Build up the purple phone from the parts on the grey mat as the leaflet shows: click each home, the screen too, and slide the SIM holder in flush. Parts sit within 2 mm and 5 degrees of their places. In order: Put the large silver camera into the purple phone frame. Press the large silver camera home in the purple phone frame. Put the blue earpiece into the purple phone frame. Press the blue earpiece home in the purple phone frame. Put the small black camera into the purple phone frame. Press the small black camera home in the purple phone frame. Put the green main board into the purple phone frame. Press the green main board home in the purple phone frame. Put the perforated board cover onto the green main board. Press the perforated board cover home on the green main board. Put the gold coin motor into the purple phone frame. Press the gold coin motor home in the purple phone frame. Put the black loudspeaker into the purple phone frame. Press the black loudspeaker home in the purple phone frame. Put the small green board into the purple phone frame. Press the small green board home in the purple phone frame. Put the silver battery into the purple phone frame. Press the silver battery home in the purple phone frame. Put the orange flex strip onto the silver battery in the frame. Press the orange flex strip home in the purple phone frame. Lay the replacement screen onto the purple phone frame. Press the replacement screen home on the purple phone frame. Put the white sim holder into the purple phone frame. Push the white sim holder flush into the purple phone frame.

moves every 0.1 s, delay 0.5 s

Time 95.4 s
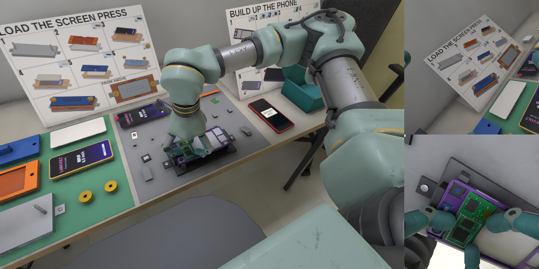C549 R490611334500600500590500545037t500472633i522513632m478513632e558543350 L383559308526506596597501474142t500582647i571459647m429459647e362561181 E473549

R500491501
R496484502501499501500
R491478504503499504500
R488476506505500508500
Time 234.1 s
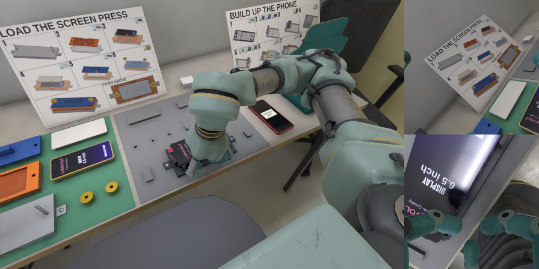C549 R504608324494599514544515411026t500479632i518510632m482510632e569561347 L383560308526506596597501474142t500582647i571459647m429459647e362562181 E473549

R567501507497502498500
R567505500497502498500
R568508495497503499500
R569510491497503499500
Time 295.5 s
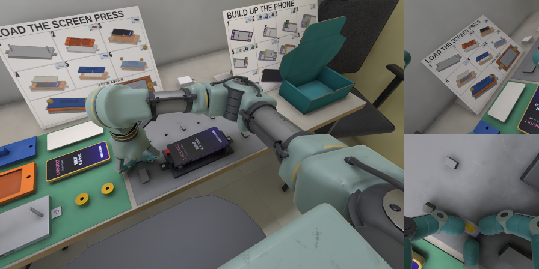C549 R453621332492598516545518413018t500485632i516508632m484508632e523577345 L383560308525506597597501474142t500582647i571459647m429459647e362562181 E473549

Rt500501499
hold
hold
hold
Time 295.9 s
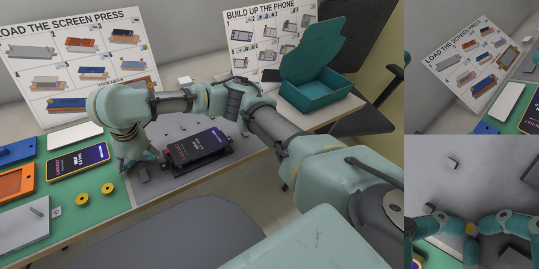C549 R453621332492598516545518413016t500486631i516507632m484507632e523577345 L383560308525506597597501474142t500582647i571459647m429459647e362562181 E473549

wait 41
R502498500
R502496500e499502499
R502493500
R501492499
R501493499
R501495499
hold
hold
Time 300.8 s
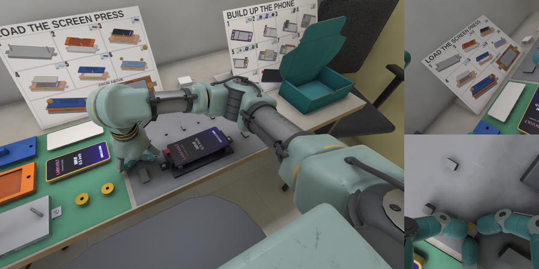C549 R453620332492598516545518413016t500487630i516507632m484506632e523577344 L383560308525506597597501474142t500582647i571459647m429459647e363562181 E473549

hold
hold
hold
hold
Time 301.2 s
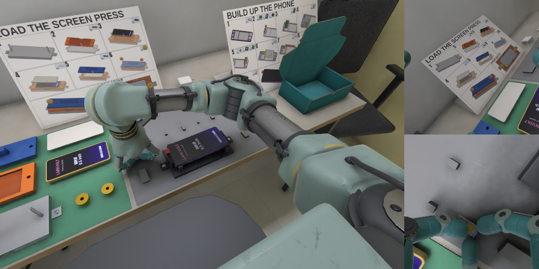C549 R453619332492598516545518413016t500487630i516507632m484506632e523576345 L383560308525506597597501474142t500582647i571459647m429459647e363562181 E473549

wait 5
R503493499
R506487498
R513480496
R521477493
R530478490
R536481488
R539485487
R541487487499499500500
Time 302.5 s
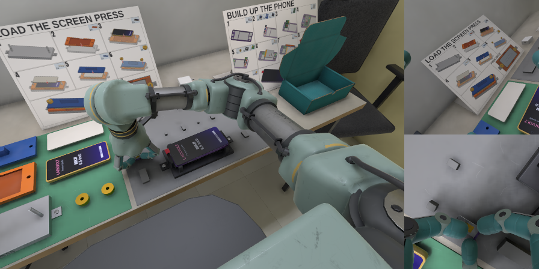C549 R454617332492598516545518413016t500487630i516507632m484506632e524573346 L383560307525506597597501474142t500582647i571459647m429459647e363562181 E473549

R541490487e531492505
R542492487
R542494486
R542496486
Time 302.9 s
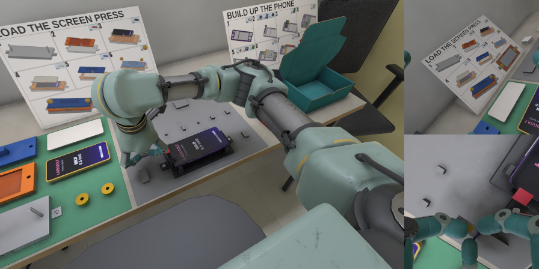C549 R463610329491598516545518413016t500487630i516507632m484506632e531565349 L383560308526506597597501474142t500582647i571459647m429459647e363562181 E473549

R541498486
R540500487500499499500
R534503489
R527505492
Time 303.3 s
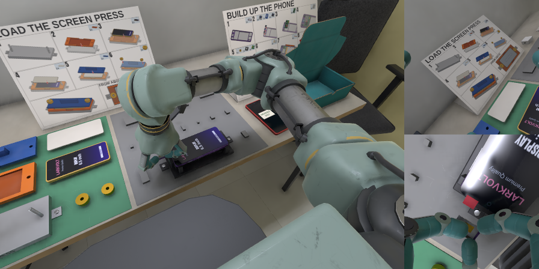C549 R475608325491598516546518413016t500487630i516507632m484506632e541562350 L383560308525506597597501474142t500582647i571459647m429459647e362562181 E473549

R516504495
hold
R503500499
hold
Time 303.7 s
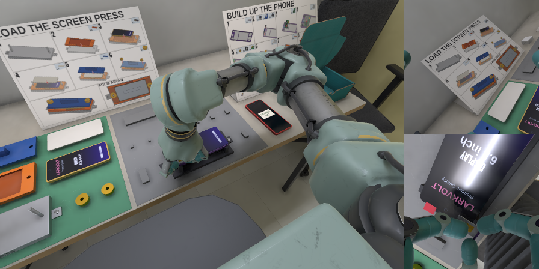C549 R488607320491598516546518413016t500487630i516507632m484506632e551560350 L383560308525506597597501474142t500582647i571459647m429459647e362562181 E473549

hold
hold
Rt500493505i496499498m505499498
hold
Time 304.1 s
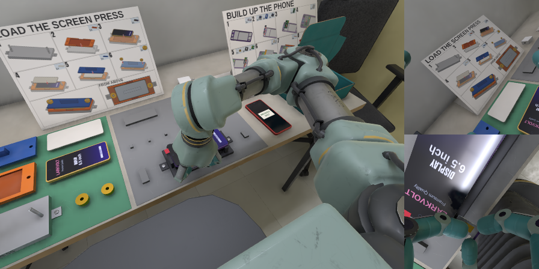C549 R493609319492598516547518413016t500487630i516507632m484506632e554561350 L383560308525506597597501474142t500582647i571459647m429459647e362562181 E473549

Rt500493505
Rt500492505i495500498
Rt500492504
Rt500492504
Rt500491504
Rt500491503
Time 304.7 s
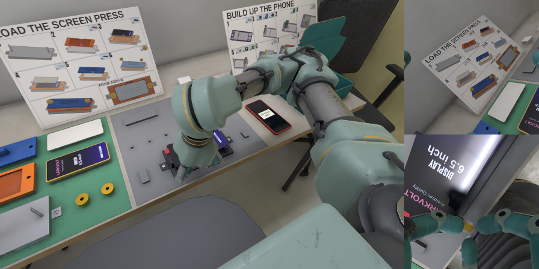C549 R493609319492598515547517413020t500480635i516506632m484506632e554561350 L383560308525506597597501474142t500582647i571459647m429459647e362562181 E473549

Rt500491503
Rt500491503
Rt500491502
hold
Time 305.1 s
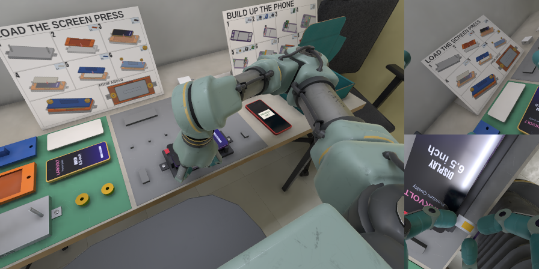C549 R493609319492598515547518413027t500470640i516506632m484506632e554561350 L383560308525506597597501474142t500582647i571459647m429459647e362562181 E473549

hold
Rt500490501
hold
Rt500490501
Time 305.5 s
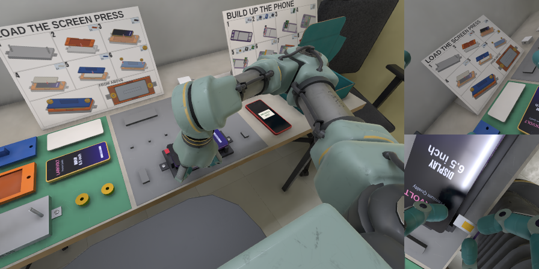C549 R493609319492598515547518413034t500459644i516507632m484506632e554561350 L383560308525506597597501474142t500582647i571459647m429459647e362562181 E473549

Rt500490500
Rt500490500
Rt500490500
Rt500490499
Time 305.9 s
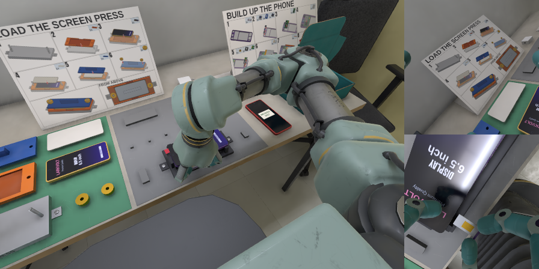C549 R493609319492598515547518413041t500449645i516507632m484506632e554561350 L383560308525506597597501474142t500582647i571459647m429459647e362562181 E473549

Rt500490499
Rt500490498
hold
hold
